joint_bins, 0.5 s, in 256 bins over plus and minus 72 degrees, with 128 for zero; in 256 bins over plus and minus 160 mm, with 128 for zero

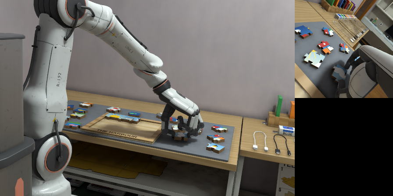R joints 19 3 117 -60 54 70, 524 -265 20, 0 -2 -100, 26 -97 2, 22, tips 24 37 155, 24 98 157, 9 61 99, -14 57 89, -30 57 80. Torso joints 310. Base. Camera -592 -445 434, 93 27 -24, 29 -95 8

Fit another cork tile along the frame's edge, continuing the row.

126 120 129 146 111 96 12 128 128 128 128 128 128 128 128 124 128 129 124 127 129 126 128 128 128 128
